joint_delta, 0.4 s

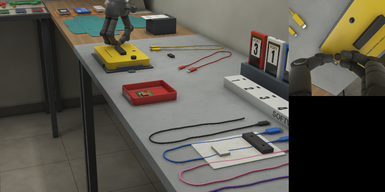R joints -33 133 25 114 -60 26 -27, 673 -444 889, -1 0 -100, -98 18 1, 16, tips 0 -20 159, 15 19 160, -15 19 160. Torso joints 499. Base. Camera -636 -1196 1278, 83 41 -37, 44 -90 -1

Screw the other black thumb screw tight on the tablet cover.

R518529457506547510045500t500500500i500501500m500500500 B500500500
